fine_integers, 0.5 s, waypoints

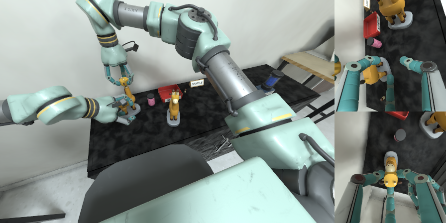R 562 20 201, 1 -2 -100, -98 20 -2, 30, tips 0 -22 146, 21 12 147, -20 12 146. L 440 32 130, 36 -56 -75, -92 -33 -20, 50, tips 0 33 146, 29 -17 146, -28 -17 147. Base. Camera 99 -24 506, 60 -21 -78, -33 -95 0
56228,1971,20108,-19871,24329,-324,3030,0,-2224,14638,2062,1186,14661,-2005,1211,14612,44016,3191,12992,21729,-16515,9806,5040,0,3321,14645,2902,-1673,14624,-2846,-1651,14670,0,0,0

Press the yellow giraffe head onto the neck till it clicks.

56204,1684,20110,-19867,24331,-319,1530,0,-1095,14147,562,286,13961,-805,411,14112,44015,3201,12995,21742,-16532,9792,5023,0,3296,14641,2906,-1687,14618,-2864,-1671,14677,6,4,0
